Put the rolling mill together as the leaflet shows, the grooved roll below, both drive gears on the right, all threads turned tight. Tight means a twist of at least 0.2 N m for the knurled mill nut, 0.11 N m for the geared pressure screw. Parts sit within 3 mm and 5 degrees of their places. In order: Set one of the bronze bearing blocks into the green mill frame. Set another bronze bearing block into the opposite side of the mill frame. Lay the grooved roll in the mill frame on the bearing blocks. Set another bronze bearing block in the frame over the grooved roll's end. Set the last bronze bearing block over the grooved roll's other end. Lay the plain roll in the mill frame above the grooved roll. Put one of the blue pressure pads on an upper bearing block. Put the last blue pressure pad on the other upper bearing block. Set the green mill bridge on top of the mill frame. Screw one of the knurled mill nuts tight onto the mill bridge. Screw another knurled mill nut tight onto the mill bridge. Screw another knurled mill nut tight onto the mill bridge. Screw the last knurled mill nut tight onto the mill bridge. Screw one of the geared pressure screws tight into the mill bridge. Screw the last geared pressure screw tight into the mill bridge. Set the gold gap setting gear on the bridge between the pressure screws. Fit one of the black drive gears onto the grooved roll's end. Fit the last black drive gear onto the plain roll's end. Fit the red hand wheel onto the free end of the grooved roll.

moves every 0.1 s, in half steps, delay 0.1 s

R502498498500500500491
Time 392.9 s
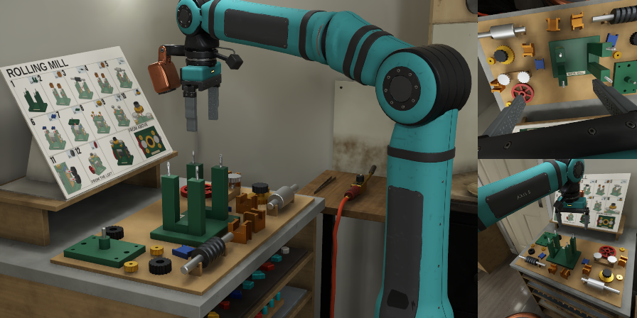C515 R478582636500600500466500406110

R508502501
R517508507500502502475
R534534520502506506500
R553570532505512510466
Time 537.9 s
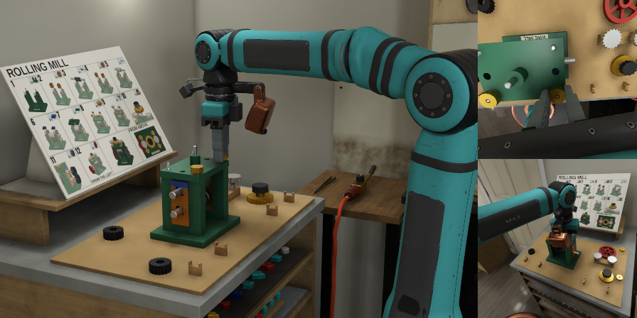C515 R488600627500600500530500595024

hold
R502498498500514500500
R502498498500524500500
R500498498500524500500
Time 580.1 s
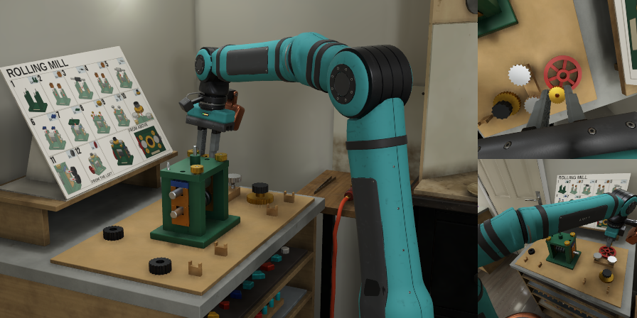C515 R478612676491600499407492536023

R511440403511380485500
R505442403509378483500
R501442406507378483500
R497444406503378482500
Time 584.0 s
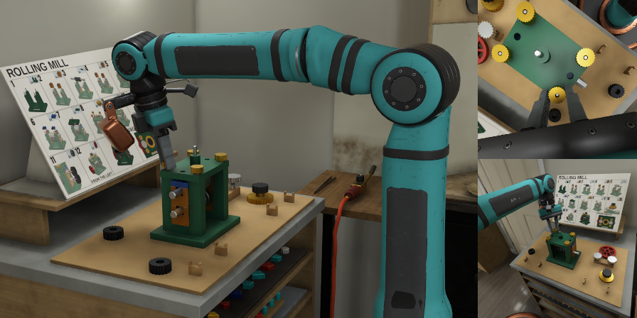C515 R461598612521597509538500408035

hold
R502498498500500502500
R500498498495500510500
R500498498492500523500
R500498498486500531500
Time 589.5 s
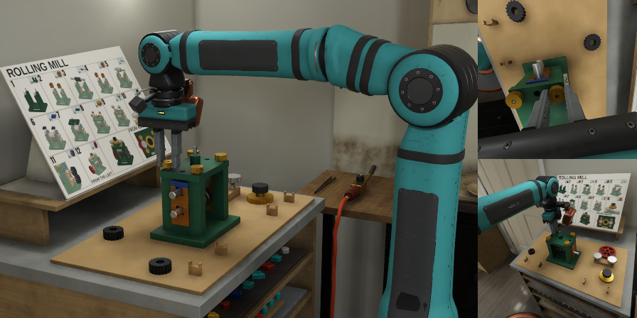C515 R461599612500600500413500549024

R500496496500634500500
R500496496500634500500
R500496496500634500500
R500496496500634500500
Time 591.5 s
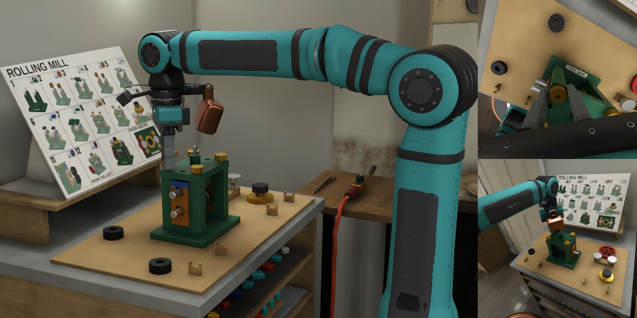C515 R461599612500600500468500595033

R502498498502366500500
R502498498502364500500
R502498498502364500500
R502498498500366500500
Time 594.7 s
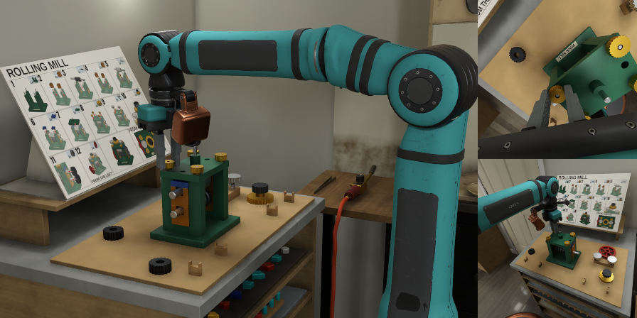C515 R461599612500600500586500551024

R502498498500634500500
R502498498500634500500
R502498498500634500500
R502498498500634500500
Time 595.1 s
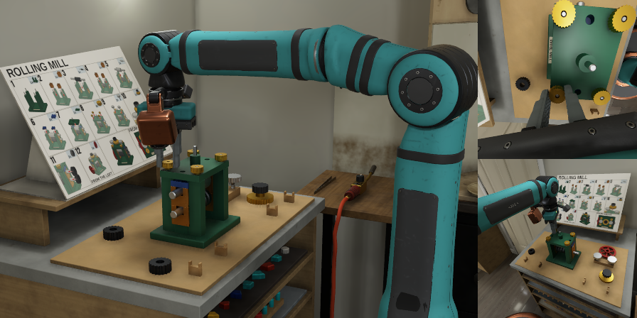C515 R461599612500600500593500464024

R502498498500634500500
R502498498500634500500
R502498498500634500500
R502498498500636500500
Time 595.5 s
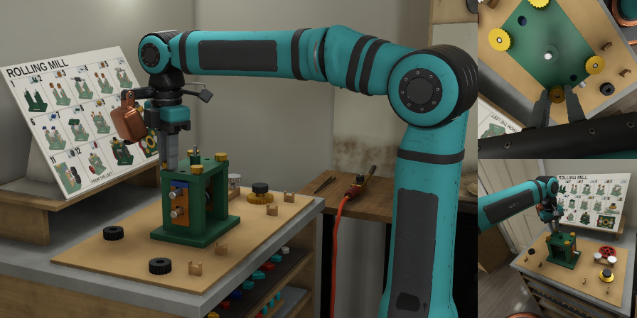C515 R461599612500600500548500412024

R502498498500636500500
R502498498500634500500
R502498498500634500500
R502498498500634500500
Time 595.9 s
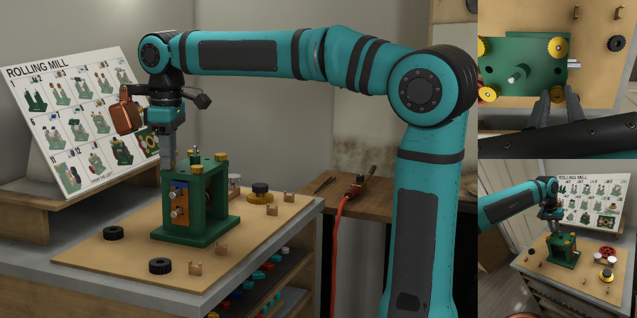C515 R461599612500600500469500405024

R502498498500634500500
R502498498500634500500
R502496498500634500500
R502496498500636500500
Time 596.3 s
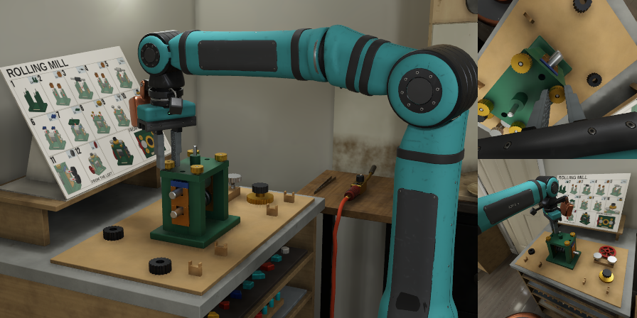C515 R461599612500600500410500457024

R502496498500636500500
R502496498500634500500
R502496498500634500500
R502496498500634500500
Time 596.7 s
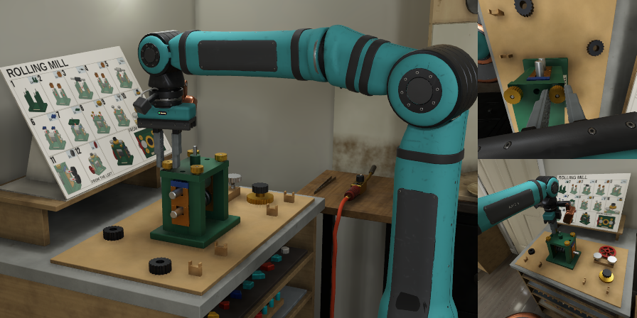C515 R461599612500600500407500536024

R502496498500634500500
R502496498500634500500
R502496498500634500500
R502496498500636500500
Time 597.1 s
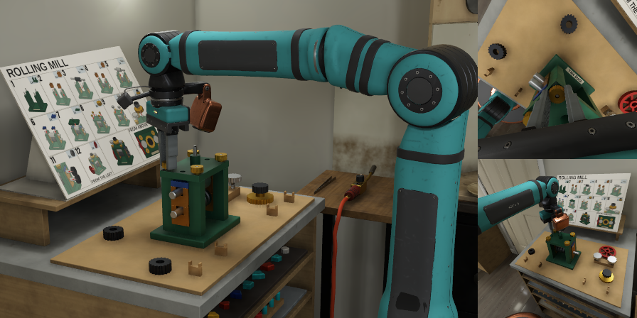C515 R461599612500600500461500592024

R502496498500634500500
R502496498500602500500
R502496498500558500500
hold
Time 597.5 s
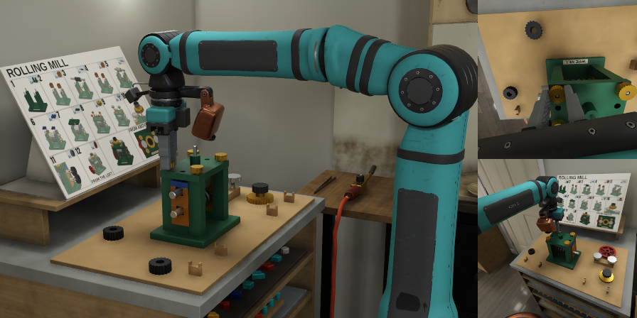C515 R461599612500600500532500595024

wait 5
R502494498
hold
hold
R502494498500500500510
R502494498500500500509
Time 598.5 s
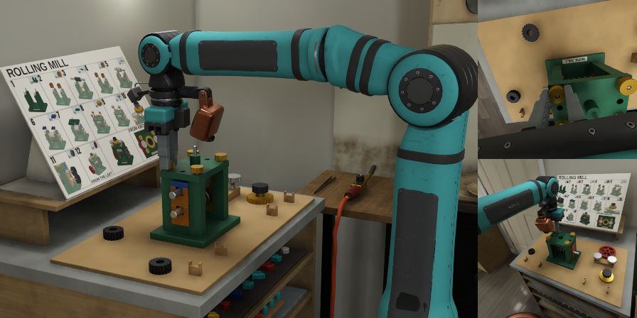C515 R461599612500600500536500593024

hold
hold
R500500498500486500500
R502500498500446500500
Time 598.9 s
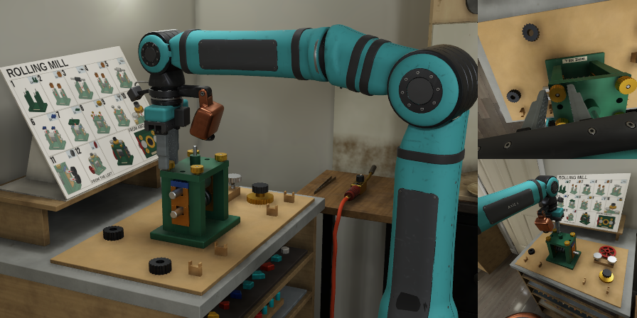C515 R461599612500600500536500593033

R502498498500404500500
R502498500500376500500
R502498500502368500500
R502498500502366500500
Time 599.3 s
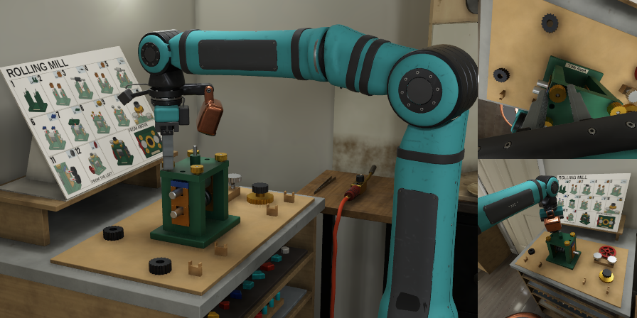C515 R461599612500600500481500598033

R502498498500366500500
R502498498500366500500
R500498498500366500500
R502498498500366502500
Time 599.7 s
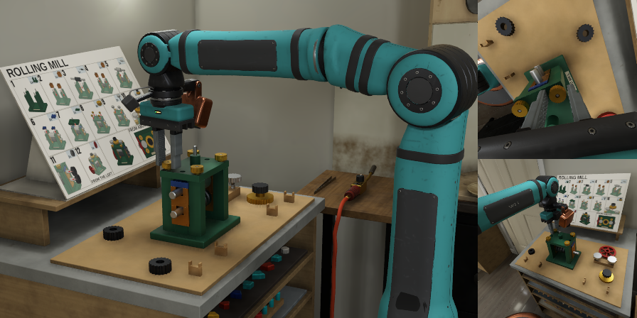C515 R461599612500600500411500546033

R502496498500366502500
R502498498500366500500
R502498498500364500500
R502498498500364500500
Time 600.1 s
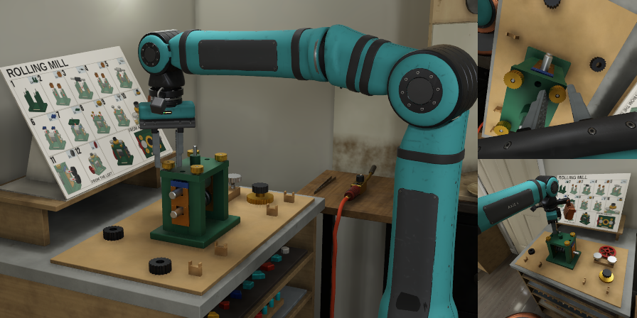C515 R461599612500600500403500477033

R502498500500366502500
R502498500500366502500
R502498500500366500500
R502498498500366500500
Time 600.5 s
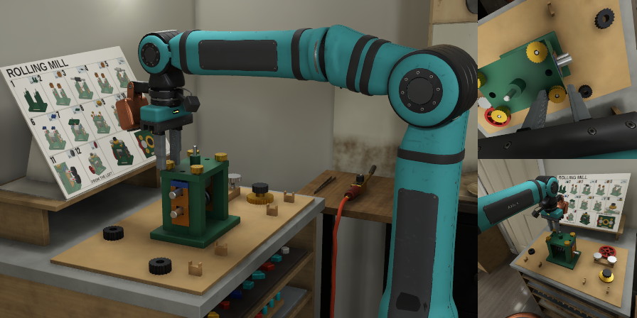C515 R461599612500600500450500413033

R502496498500366500500
R502496498500366500500
R502496500500366500500
R502498500500366500500
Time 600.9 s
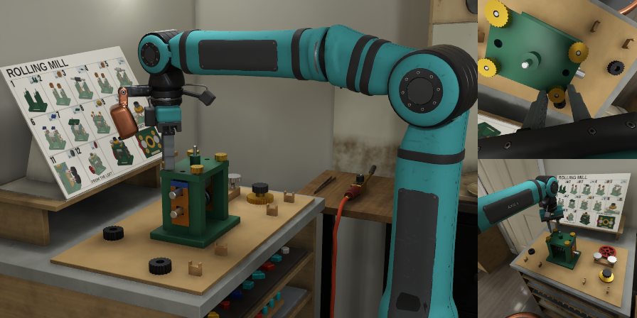C515 R461599612500600500538500407033

R502498500500366500500
R502498498500366500500
R502498498500364500500
R500498498500364500500
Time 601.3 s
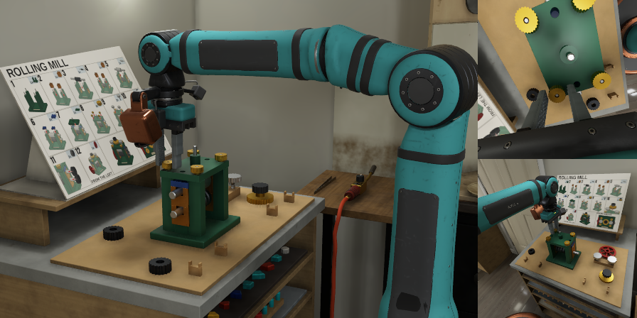C515 R461599612500600500589500454033

R500498498500366500500
R502498498500366500500
R502498500500366498500
R502498500500394498500
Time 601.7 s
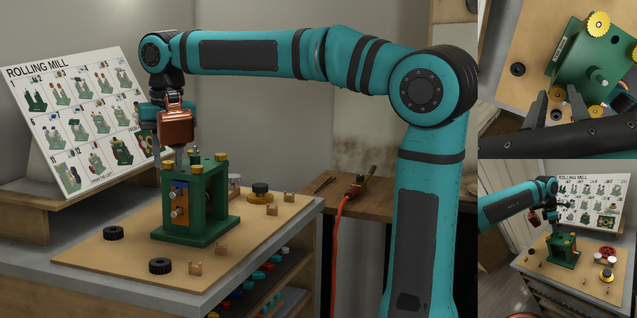C515 R461599611499600500594501533033

R502498500500438500467
R502498498500476500500
R502498498
hold
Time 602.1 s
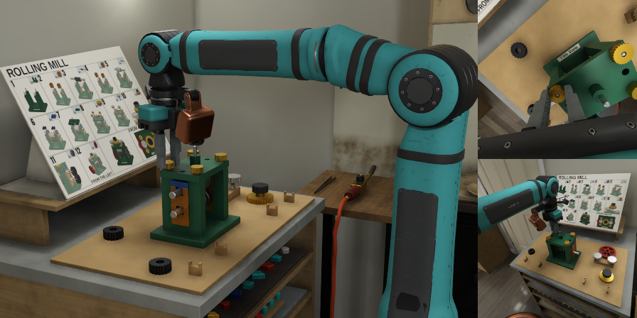C515 R461599612500600500575500566024

R502498498500502500500
R502498498500530500500
R502498498500572500500
R502498498500610500500
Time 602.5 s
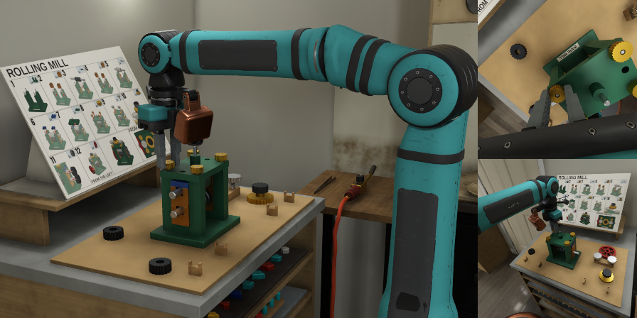C515 R461599612500600500580500559024

R502498498500630500500
R502498498500634500500
R502498498500634500500
R502498498500634500500
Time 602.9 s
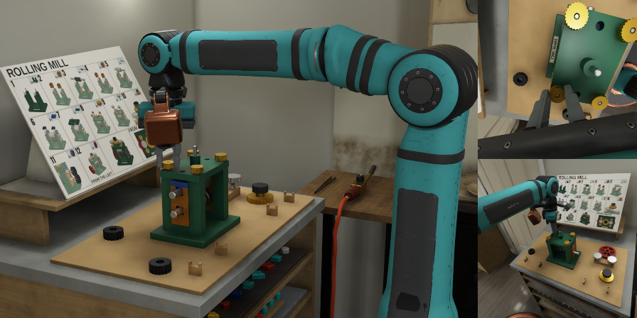C515 R461599612500600500599500488024

R502498498500634500500
R502498498500634500500
R502498498500634500500
R502498498500636500500
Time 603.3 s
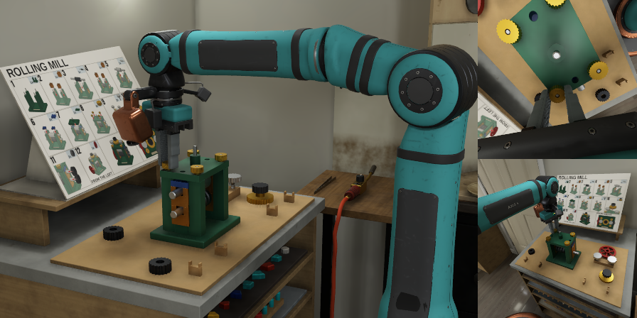C515 R461599612500600500560500420024

R502498498500636500500
R502498498500634500500
R502498498500634500500
R502498498500634500500
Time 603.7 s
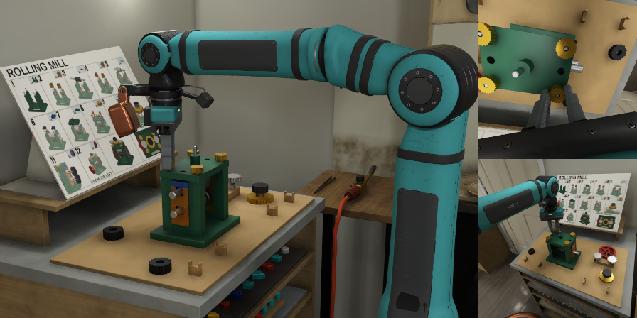C515 R461599612500600500483500401024

R502498498500634500500
R502498498500634500500
R502498498500634500500
R502498498500636500500
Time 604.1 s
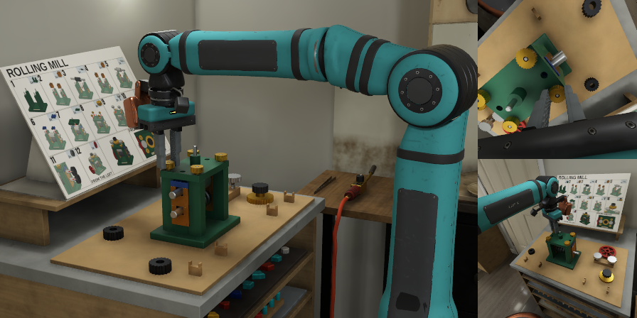C515 R461599612500600500417500444024

R502498498500636500500
R502498498500634500500
R502498498500634500500
R502498498500634500500
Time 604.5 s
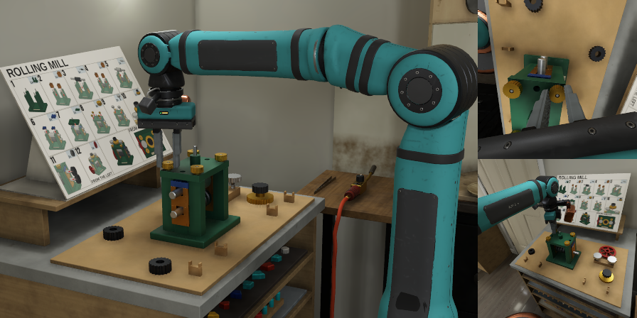C515 R461599612500600500402500522024

R502498498500634500500
R502498498500634500500
R502498498500634500500
R502498498500636500500
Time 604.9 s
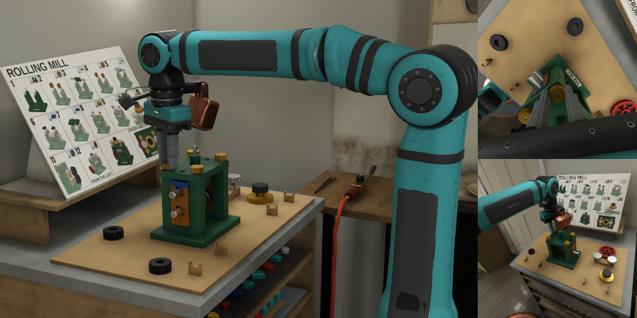C515 R461599612500600500449500586024

R502498498500636500500
R502498498500628500500
R502498498500588500500
R502496498500546500500
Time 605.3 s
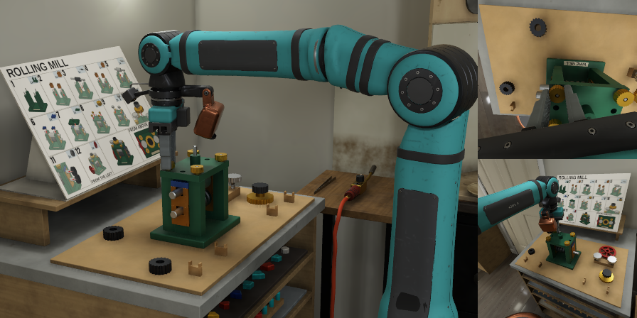C515 R461599612500600500525500597024

hold
hold
hold
R502496498500500500510
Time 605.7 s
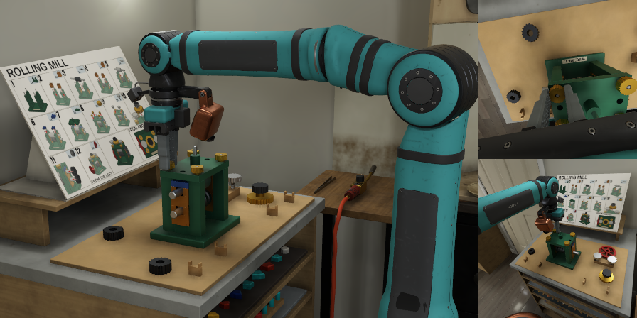C515 R461599612500600500536500593024

R502498498500500500509
hold
hold
R502498498500492500500
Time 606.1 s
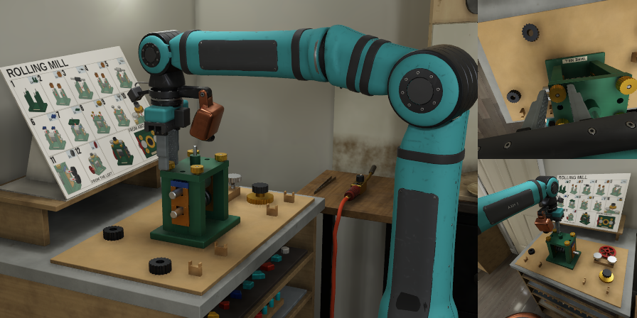C515 R461599612500600500536500593033

R502498498500454500500
R502498498500412500500
R502498500502380500500
R502498500502368500500
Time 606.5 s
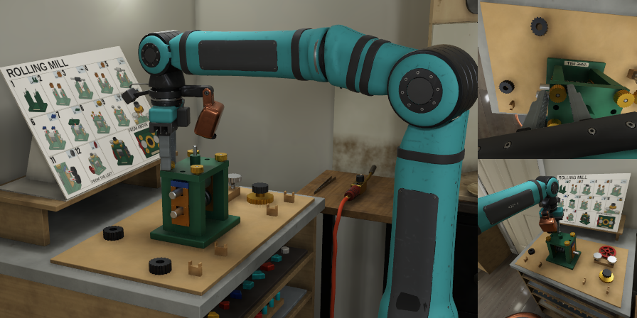C515 R461599611500600500505500600033

R502496498500366500500
R502498498500364500500
R500498498500366500500
R500498498500366502500
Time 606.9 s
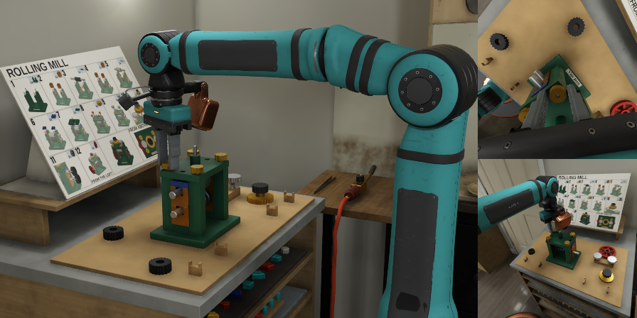C515 R461599612500600500431500573033

R502498498500366500500
R502498500500364500500
R502498500500364500500
R502498500500366502500
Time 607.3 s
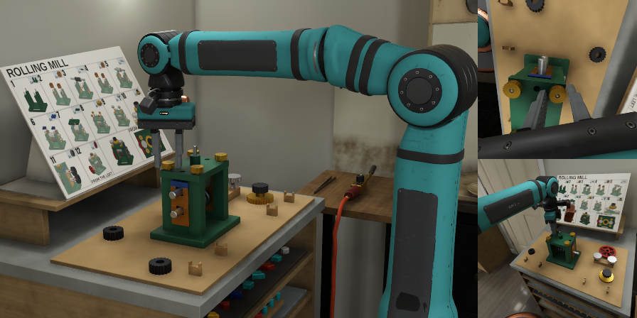C515 R461599612501600500400501500033

R502498498500370502500
R502498498500402502500
R502498498500446500467
R502498498500482500500
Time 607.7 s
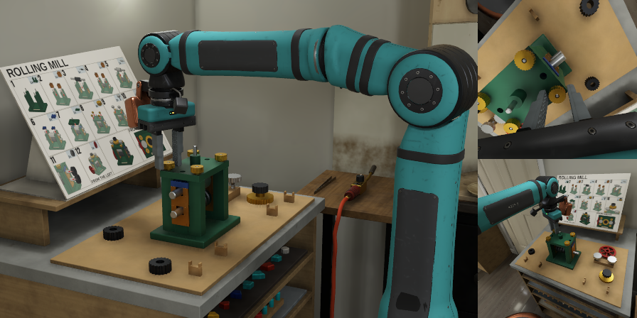C515 R461599612500600500425500434024

hold
hold
R502498498500504500500
R502498498500530500500
R502498498500568500500
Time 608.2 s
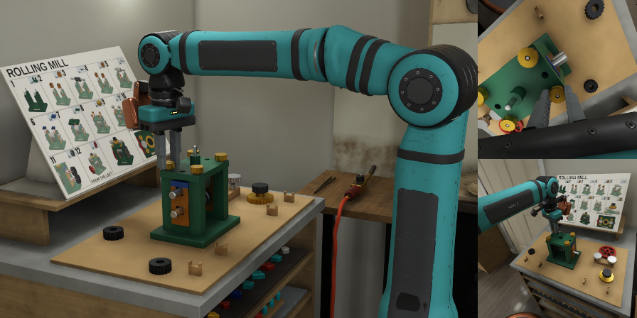C515 R461599612500600500425500434023

R502498498500598500500
R502498498500610500500
R502498498500612500500
R502498498500612500500
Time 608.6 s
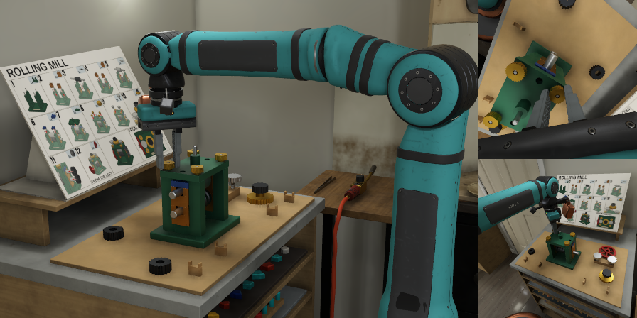C515 R461599612500600500403500475023

R502498498500612500500
R502498498500610500500
R502498498500594500500
R502498498500574500500
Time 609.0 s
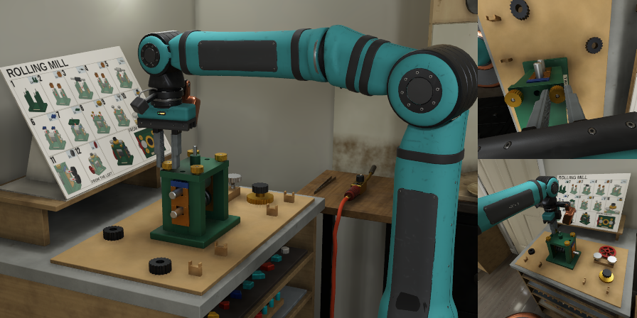C515 R461599612500600500409500541023

R502498498500556500500
R502498498500548500500
R502498498500546500500
R502498498500548500500
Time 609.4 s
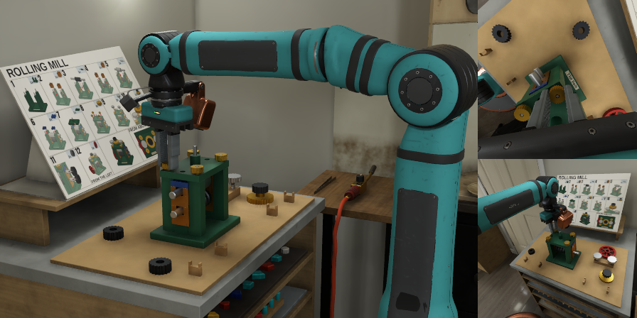C515 R461599612500600500432500573023

R502498498500550500500
R502498498500548500500
R502498498500534500500
R502498498500518500500
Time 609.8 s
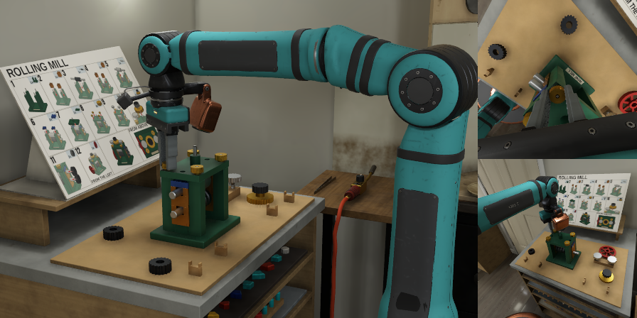C515 R460599612500600500455500589024

hold
hold
hold
R504498498500512500500
R504498498500524500500
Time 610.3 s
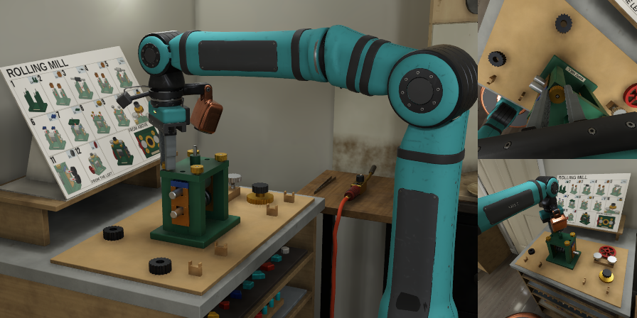C515 R460599612500600500462500593024

R502498498500534500500
R502498498500534500500
R502498498500524500500
hold
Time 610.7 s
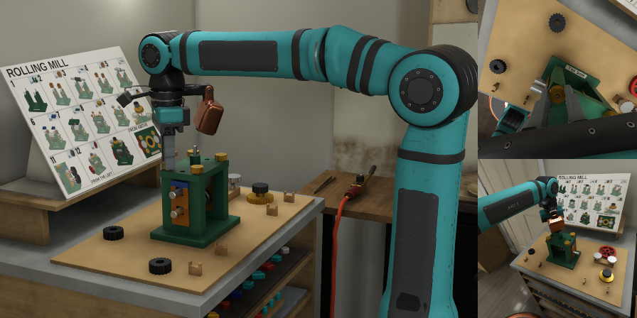C515 R461599612500600500477500597024

hold
hold
R502496498500502500511
hold
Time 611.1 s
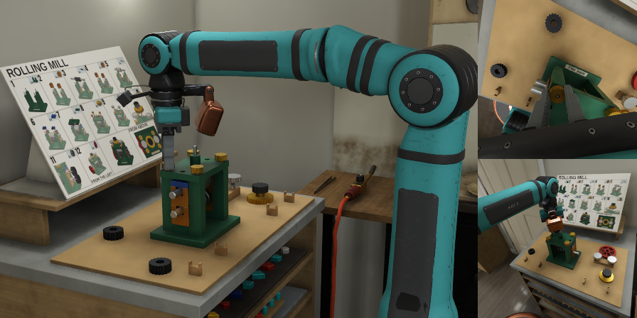C515 R461599612500600500482500598023

hold
hold
R502496498
R502482498
R502464500500498500503
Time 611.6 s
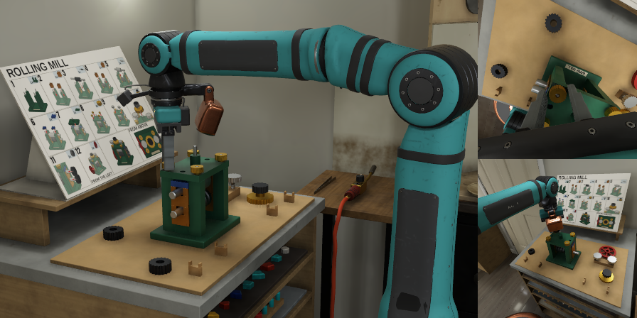C515 R461599612500600500483500599034

R504438506500484500500
R509422517500464500504
R523428544500436500500
R535450572500414500504
